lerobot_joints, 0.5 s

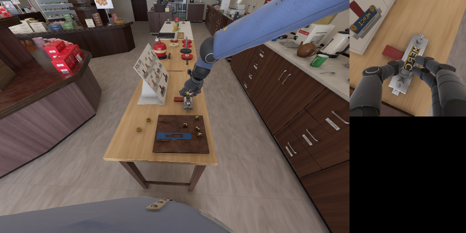R joints 124 12 -127 113 -39 -6 -117, 771 115 893, 40 26 -88, 58 -81 2, 21, tips 0 -20 176, 15 26 178, -15 21 177. Torso joints 554. Camera 133 20 1369, 65 19 -74, 28 -96 0
{"j1.pos": 123.7, "j2.pos": 11.9, "j3.pos": -126.7, "j4.pos": 112.6, "j5.pos": -39.4, "j6.pos": -5.7, "j7.pos": -117.5, "grip.pos": 14, "thumb_x.pos": 0.0, "thumb_y.pos": -19.9, "thumb_z.pos": 176.4, "index_x.pos": 15.2, "index_y.pos": 26.3, "index_z.pos": 178.2, "middle_x.pos": -15.2, "middle_y.pos": 21.5, "middle_z.pos": 176.5, "t1.pos": 554.3}

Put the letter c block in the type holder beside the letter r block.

{"j1.pos": 122.6, "j2.pos": 11.9, "j3.pos": -126.9, "j4.pos": 112.3, "j5.pos": -39.3, "j6.pos": -6.6, "j7.pos": -117.9, "grip.pos": 4, "thumb_x.pos": 0.0, "thumb_y.pos": -14.0, "thumb_z.pos": 174.5, "index_x.pos": 15.2, "index_y.pos": 26.3, "index_z.pos": 178.2, "middle_x.pos": -15.2, "middle_y.pos": 13.9, "middle_z.pos": 173.8, "t1.pos": 554.7}
